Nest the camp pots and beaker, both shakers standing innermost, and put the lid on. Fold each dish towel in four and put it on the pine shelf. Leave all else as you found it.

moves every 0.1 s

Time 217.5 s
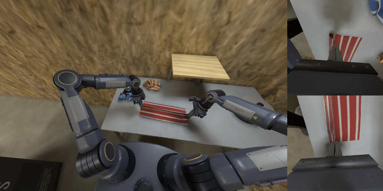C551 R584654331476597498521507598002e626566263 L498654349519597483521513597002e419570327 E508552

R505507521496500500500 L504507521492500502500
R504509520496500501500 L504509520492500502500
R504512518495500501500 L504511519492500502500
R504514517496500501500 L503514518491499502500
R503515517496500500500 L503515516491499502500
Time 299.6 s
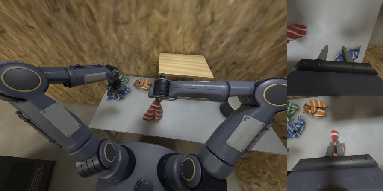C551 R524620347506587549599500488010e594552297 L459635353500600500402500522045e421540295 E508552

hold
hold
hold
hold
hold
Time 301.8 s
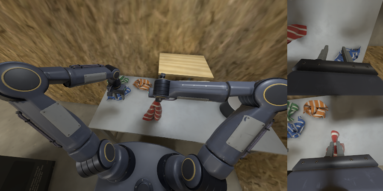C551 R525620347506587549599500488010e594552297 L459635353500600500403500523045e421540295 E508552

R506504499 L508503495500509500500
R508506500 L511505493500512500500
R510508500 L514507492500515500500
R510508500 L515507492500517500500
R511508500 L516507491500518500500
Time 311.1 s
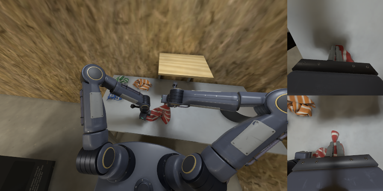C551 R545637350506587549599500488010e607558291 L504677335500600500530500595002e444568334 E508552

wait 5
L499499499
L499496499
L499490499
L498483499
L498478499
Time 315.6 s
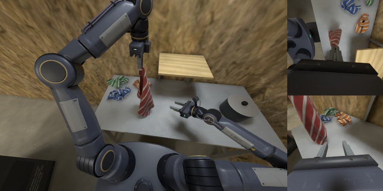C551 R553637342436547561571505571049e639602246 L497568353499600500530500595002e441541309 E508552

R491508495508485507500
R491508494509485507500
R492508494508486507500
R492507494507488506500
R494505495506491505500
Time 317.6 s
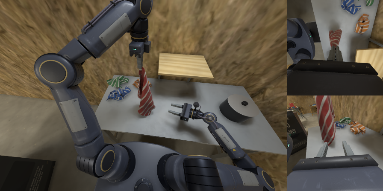C551 R548643339414526544546500589049e632643244 L497568353499600500530500595002e441541309 E508552

hold
hold
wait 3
R499498499 L499498499
R499492499e500494501 L499493499e500492499
R499483499e500485501 L499484499e500483499
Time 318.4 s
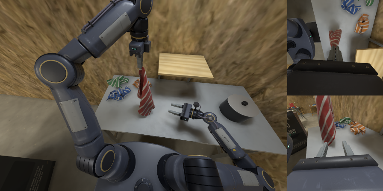C551 R548642339414526544546500589049e632642244 L497568353499600500530500595002e441540309 E508552

R499476499e500477501 L499476499e501477500
R499473499e501475502 L498473499e502477501
R499473499e501476502 L498474499e502478501
R499477499e500478501 L499477499e500479501
R499485499e498483499 L499484499e498480501
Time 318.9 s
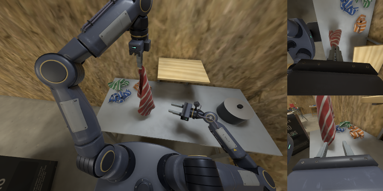C551 R548641339414526544546500589049e633642245 L497567353499600500530500595002e442540309 E508552

Re498492499
hold
hold
hold
hold
hold
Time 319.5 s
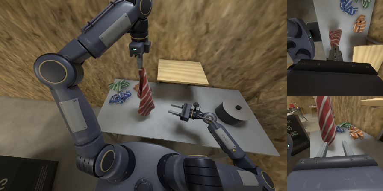C551 R548643339414526544546500589049e632643244 L497568353499600500530500595002e441541309 E508552

L499499499500498500500
R498500498 L499500499500495500500
R497501497500501500500 L499500499500490500500
R496502496500502501500 L499500498500486499500
R495502495500502501500 L499499498500483499500
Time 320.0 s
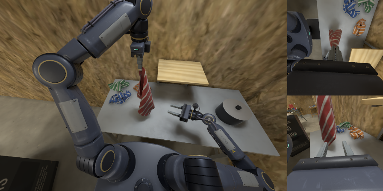C551 R547644338415526545547500588049e632644243 L497569353500600500517500598002e441540308 E508552

R494502495501502501500 L498500499500482500500
R494503495501502500500 L499500499500481500500
R495504495500503500500 L499500499500480500500
R495503494500503500500 L499500498500480500500
R495503494 L499500499500480500500
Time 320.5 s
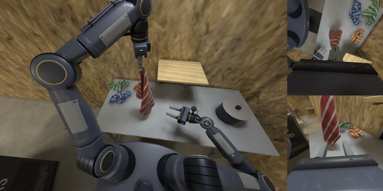C551 R545646336417524550551500586049e631644240 L497569353500600499480501598002e442539306 E508552

R494503495501502501500 L499500499501481500500
R494503495501502501500 L499500499501481500500
R494503495500503500500 L498500498500480500500
R495503495500502500500 L499500499500480499500
R495504495500502500500 L499500499500481499500
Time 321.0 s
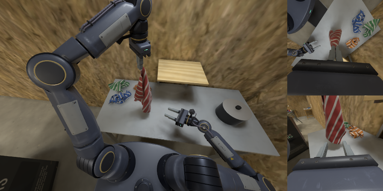C551 R542648334418523553554500584049e631645237 L497569353500600500448500585002e442538304 E508552

R495503494501502501500 L499500499500481500500
R494503494501503500500 L498500498500481500500
R495503495500503500500 L499500499500481500500
R495503495500502500500 L499500499500480500500e500501500
R495503495500502501500 L499500499500480500500
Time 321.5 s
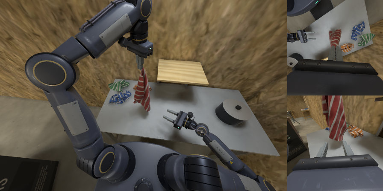C551 R540650331421522556558500582049e631644234 L497570353500600500422500563002e443537303 E508552

R494504495500502501500 L498500499500481500500
R494504494501503500500 L499500498500481500500
R495503494501503500500 L499500499500481500500
R495503495 L499500499501482500500
L499500499501488499500
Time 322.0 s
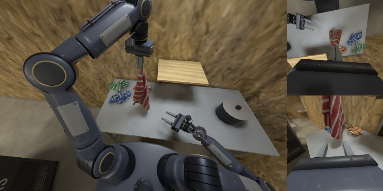C551 R538652329423521560561500579049e631643232 L497570353500600500406500534002e443536302 E508552

hold
R499499499500500500500 L498499499500499500500
hold
hold
R498501497500501500500 L499500499500493500500
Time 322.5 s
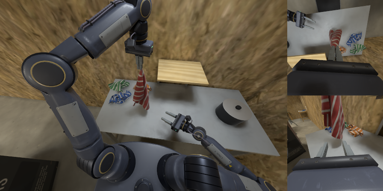C551 R538652329423521560561500579049e631643232 L497570353500600500405500532002e443536302 E508552

R496502496500502500500 L499500499500485500500
R496502496 L499499499500481500500
L499499499500480500500
L499499499500480499500
L499500499500480499500
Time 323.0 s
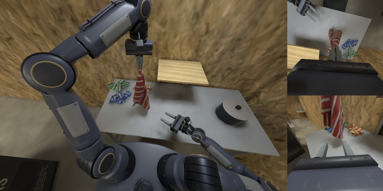C551 R537653328424521561563500578049e631642232 L497570353500600500400500498002e444535301 E508552

L499499498500481500500
L499499498500481500500
L499499499500481500500
L499500499500480500500
L499499499500481500500
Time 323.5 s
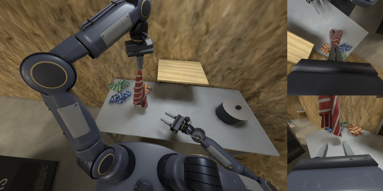C551 R537652328424521561563500578049e631642232 L497570353500600500407500464002e445535299 E508552

L499499499500481500500
L499499499500481500500
L499500499501480500500
L499499499501481500500
L499499499500481500500
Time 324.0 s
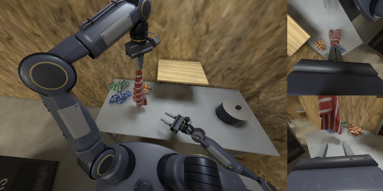C551 R537652328424521561563500578049e631642232 L497570353500600500424500435002e445534298 E508552

L499499499500481500500e500501501
L499500499500481500500
L498500499500480500500
L499499499500480499500
L499499498500481499500
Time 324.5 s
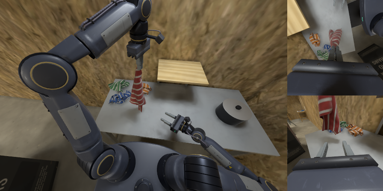C551 R537652328424521561563500578049e631642232 L497570353500600500448500414002e446533298 E508552

L499499498500481500500
L499500499500482500500
L499499499500483500500
L499499499500488500500
L499499499500492500500
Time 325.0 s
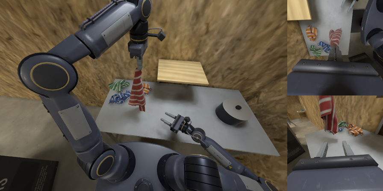C551 R537652328424521561563500578049e631642232 L497570353500600500477500403002e447533297 E508552

hold
hold
hold
hold
hold
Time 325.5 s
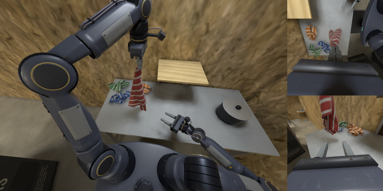C551 R537652328424521561563500578049e631642232 L497570353500600500479500402002e447533297 E508552

hold
hold
hold
hold
hold
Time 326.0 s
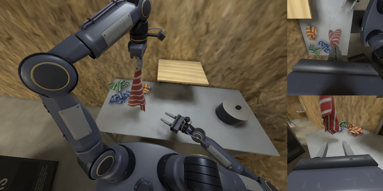C551 R537652328424521561563500578049e631642232 L497570353500600500479500402002e447533297 E508552

hold
hold
hold
hold
hold
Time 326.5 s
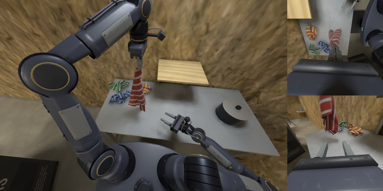C551 R537652328424521561563500578049e631642232 L497570353500600500479500402002e447533297 E508552

hold
hold
hold
hold
hold
